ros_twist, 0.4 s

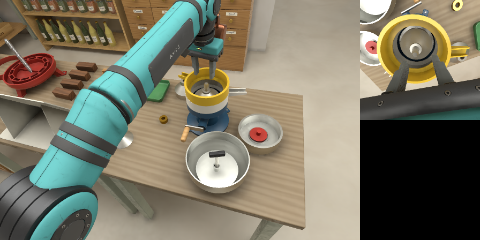R 844 -262 244, 0 0 -100, 33 94 0, 46. Camera 274 -343 721, 60 20 -78, 18 -98 -12

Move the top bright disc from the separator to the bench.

twist: {linear: {x: -0.002, y: -0.002, z: -0.117}, angular: {x: 0.00, y: 0.00, z: 0.00}}
gripper: {position: 0.046}
